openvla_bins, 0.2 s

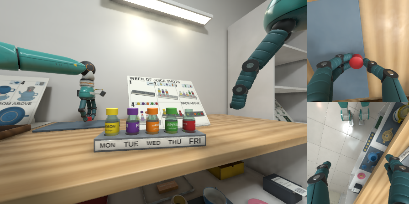R 188 -4 112, 0 100 0, -70 0 72, 126, tips 0 -75 146, 12 74 147, -12 74 147. L -317 75 494, 1 100 1, 12 1 -99, 24, tips 0 19 145, 12 -22 146, -12 -23 146. Base. Head 46 0. Camera 126, 0 -100 0

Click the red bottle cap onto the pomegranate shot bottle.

128 128 128 128 128 128 255 128 128 128 128 128 128 128 128 128 144 108 115 128 128 128 19 128 128 128 128 128 128 128 128 128 128 128 128 128 128
